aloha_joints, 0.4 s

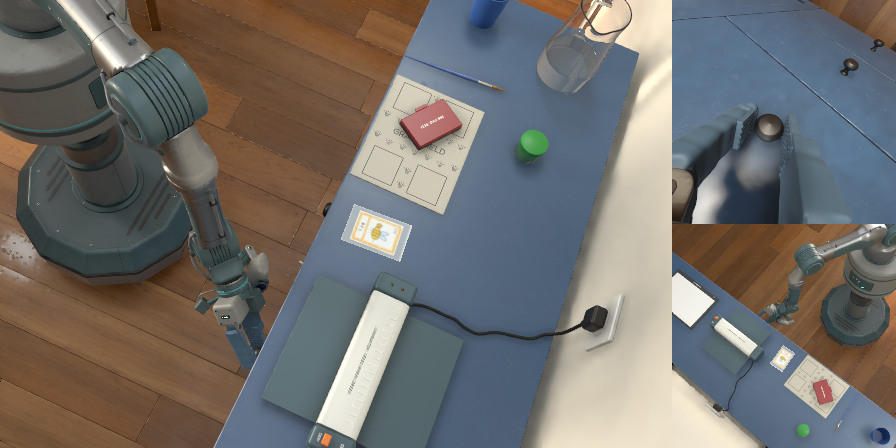R joints 26 81 90 14 -40 -52, 636 -338 664, 60 -46 -65, 1 82 -57, 33. Torso joints 238. Camera 733 -576 1996, -5 38 -92, 91 40 12
[0.454, 1.407, 1.573, 0.237, -0.707, -0.907, 0.37, 0.238]

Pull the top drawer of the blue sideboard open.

[0.475, 1.392, 1.646, 0.195, -0.760, -0.884, 0.20, 0.238]
